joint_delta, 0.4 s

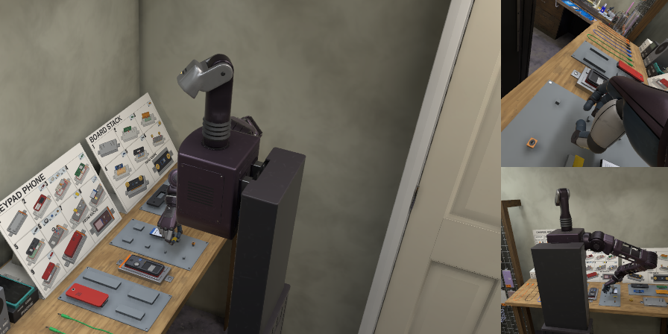R joints 16 68 -62 111 95 -46 -65, 238 -199 893, -21 1 -98, 5 100 0, 8, tips 14 25 91, 15 54 91, 6 37 62, -8 34 55, -18 33 50. Torso joints 829. Base. Camera -373 1086 2077, 25 -81 -53, -93 -34 9

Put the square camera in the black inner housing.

R445567508488576533397501t500500500m500500500r500500500l500500500 B500500500
